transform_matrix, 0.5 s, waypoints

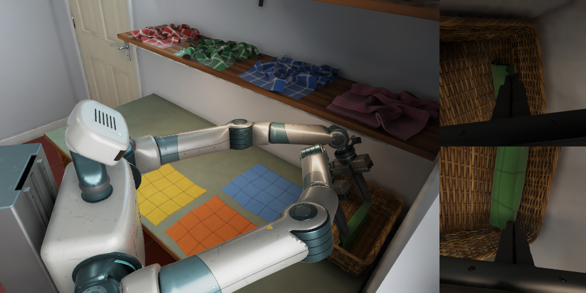R 754 -30 893, 33 -50 -80, 46 -65 60, 2. L 916 85 893, 42 -45 -78, 46 -64 62, 2. Base. Camera 208 -545 1647, 20 79 -58, 98 -21 4
right matrix: 0.824 0.458 0.335 0.754 0.567 -0.652 -0.503 -0.030 -0.012 0.604 -0.797 0.893; gripper: 0.002
left matrix: 0.783 0.455 0.425 0.916 0.619 -0.640 -0.455 0.085 0.065 0.619 -0.783 0.893; gripper: 0.002
base: 0.000 0.000 0.000

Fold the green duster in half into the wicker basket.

right matrix: 0.823 0.468 0.320 0.747 0.567 -0.667 -0.483 -0.020 -0.012 0.579 -0.815 0.884; gripper: 0.000
left matrix: 0.787 0.467 0.403 0.910 0.614 -0.657 -0.438 0.095 0.060 0.592 -0.804 0.882; gripper: 0.000
